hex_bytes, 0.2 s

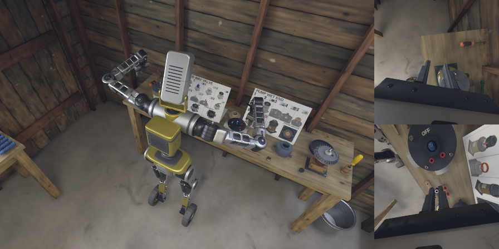R 471 1166 1059, 0 100 0, 66 0 75, 10. L -340 1039 1450, -25 93 28, 75 0 66, 32. Base. Camera 1352, 2 75 67, 100 -2 0

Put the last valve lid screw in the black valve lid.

A398BB7D88047FE2D7FFB800800800800800800B5C800800800
